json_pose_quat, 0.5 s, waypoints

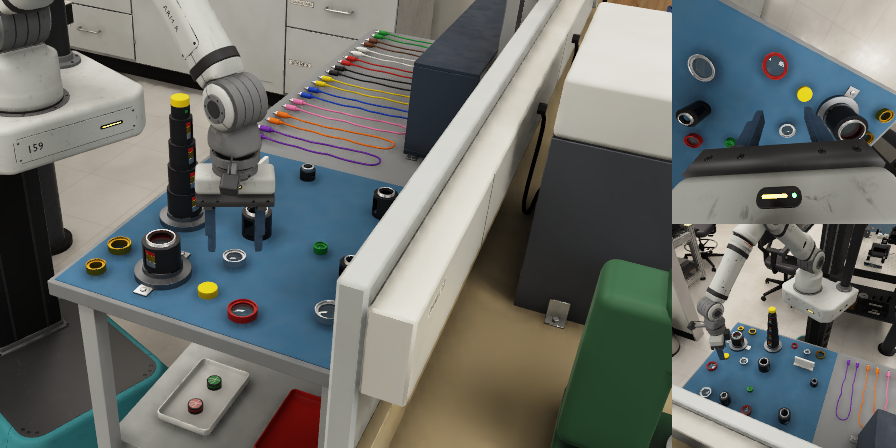R 647 21 92, 0 -1 -100, -64 -77 1, 58. Base. Camera 1400 -607 732, -56 64 -52, 72 69 6
{"arm": {"position": [0.647, 0.021, 0.092], "rotation": [0.003, 0.941, -0.338, 0.001], "gripper": 0.058}, "base": [0.000, 0.000, 0.000]}

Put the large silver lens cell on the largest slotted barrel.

{"arm": {"position": [0.780, 0.087, 0.047], "rotation": [0.002, 0.999, -0.048, 0.003]}}
